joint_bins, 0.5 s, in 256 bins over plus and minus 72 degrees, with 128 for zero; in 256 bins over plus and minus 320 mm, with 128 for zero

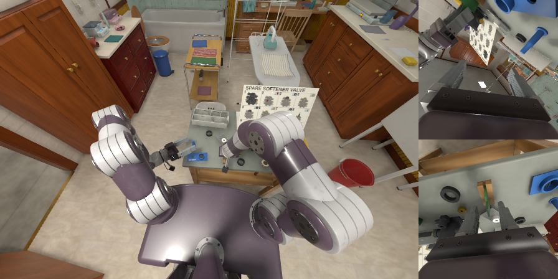R joints -31 -2 69 96 -96 10 123, 369 -47 65, 35 1 -94, -5 100 -1, 44. L joints 40 42 48 105 -90 -86 10, 372 160 130, 62 -78 -7, 69 58 -43, 94. Torso joints 731. Base. Camera 10 10 773, 53 6 -85, 12 -99 0

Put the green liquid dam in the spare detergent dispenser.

128 128 128 128 128 128 128 0 128 128 128 128 128 128 128 255 128 128 128 128
